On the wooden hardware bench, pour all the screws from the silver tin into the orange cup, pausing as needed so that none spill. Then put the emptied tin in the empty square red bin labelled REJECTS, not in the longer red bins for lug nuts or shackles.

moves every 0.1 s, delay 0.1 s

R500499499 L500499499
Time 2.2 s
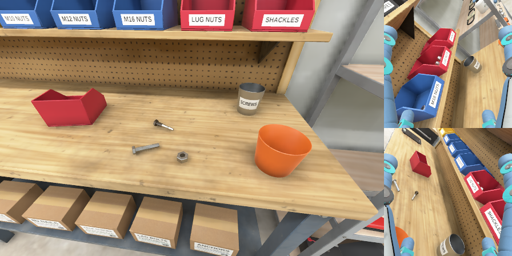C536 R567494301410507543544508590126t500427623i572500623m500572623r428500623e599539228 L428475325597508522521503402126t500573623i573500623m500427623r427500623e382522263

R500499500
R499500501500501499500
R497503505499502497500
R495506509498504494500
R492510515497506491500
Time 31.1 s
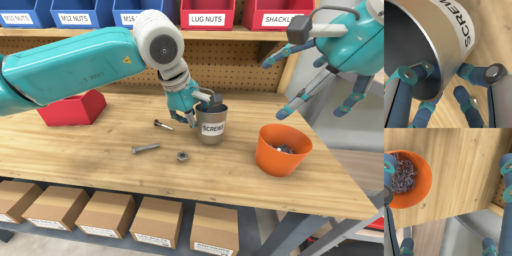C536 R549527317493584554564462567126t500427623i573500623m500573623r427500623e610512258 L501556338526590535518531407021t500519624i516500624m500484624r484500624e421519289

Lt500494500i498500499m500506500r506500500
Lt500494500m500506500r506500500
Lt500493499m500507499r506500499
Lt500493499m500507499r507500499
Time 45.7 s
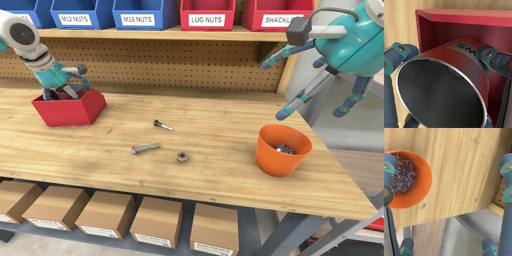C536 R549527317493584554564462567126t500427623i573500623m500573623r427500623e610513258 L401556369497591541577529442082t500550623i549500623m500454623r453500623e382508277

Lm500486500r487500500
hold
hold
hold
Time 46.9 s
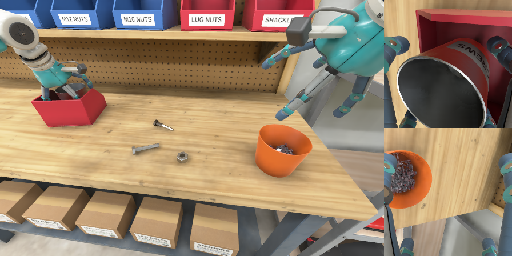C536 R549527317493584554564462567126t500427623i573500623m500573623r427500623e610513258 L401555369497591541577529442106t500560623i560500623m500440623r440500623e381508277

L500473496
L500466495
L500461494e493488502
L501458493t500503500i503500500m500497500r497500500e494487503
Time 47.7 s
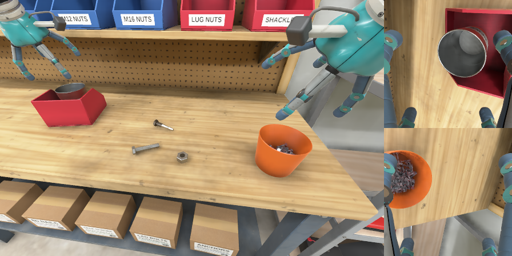C536 R549527317493584554564462567126t500427623i573500623m500573623r427500623e610513258 L401525365497591541577529443126t500569624i572500623m500429623r429500623e375496279

L500489498r499500500
hold
hold
hold
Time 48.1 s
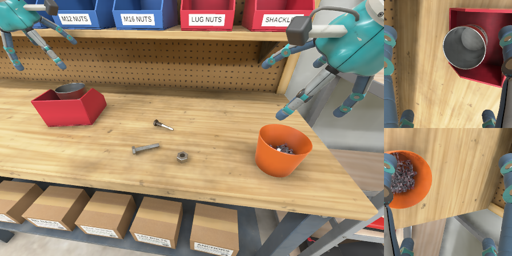C536 R549527317493584554564462567126t500427623i573500623m500573623r427500623e610513258 L401522364497591541577529442126t500573623i573500623m500427623r427500623e375495279

hold
hold
hold
hold
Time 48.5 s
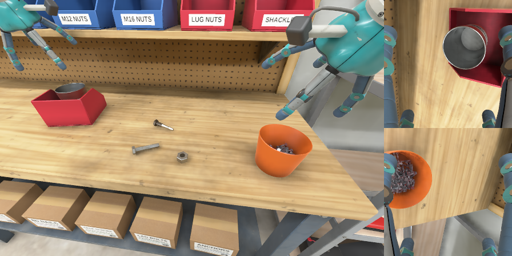C536 R549527317493584554564462567126t500427623i573500623m500573623r427500623e610513258 L401522364497591541577529442126t500573623i573500623m500427623r427500623e375495279

hold
hold
hold
hold
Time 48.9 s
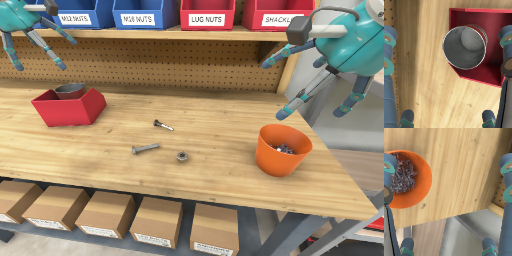C536 R549527317493584554564462567126t500427623i573500623m500573623r427500623e610513258 L401522364497591541577529442126t500573623i573500623m500427623r427500623e375495279

done
